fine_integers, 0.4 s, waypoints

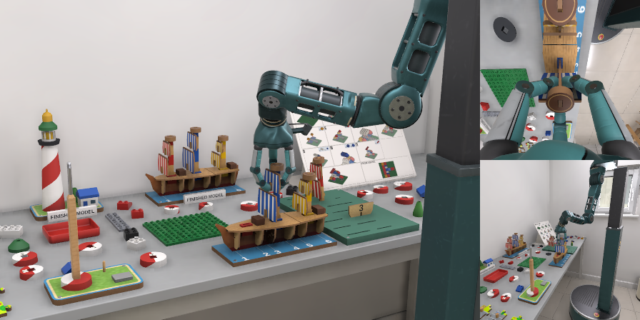R 253 310 917, 0 -2 -100, -95 31 -1, 9, tips 0 -11 152, 10 5 152, -14 8 152. Base. Camera -1090 768 1342, 93 -26 -25, -27 -96 1
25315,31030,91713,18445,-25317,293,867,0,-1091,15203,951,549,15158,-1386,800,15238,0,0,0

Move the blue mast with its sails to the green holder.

25306,31057,92118,18445,-25319,295,845,0,497,14177,-1168,-577,13750,1193,-645,13500,27,0,-12
